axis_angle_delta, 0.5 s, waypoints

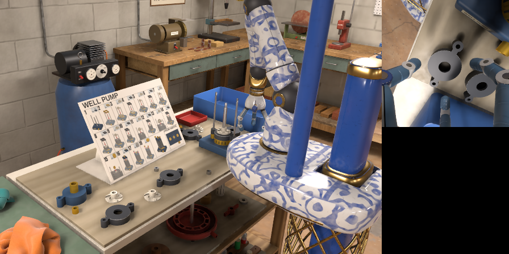R 321 -232 83, -1 0 -100, 100 0 -1, 88, tips 0 -52 147, 45 26 147, -45 26 147. Base. Camera -470 1117 737, 59 -70 -40, -75 -66 4

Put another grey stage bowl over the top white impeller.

position: -0.1 -0.1 -3.9; rotation: -0.36 -0.83 -0.43 0.7; gripper: 8.8; thumb: 0.0 0.0 0.0; index: 0.0 0.0 0.0; middle: 0.0 0.0 0.0
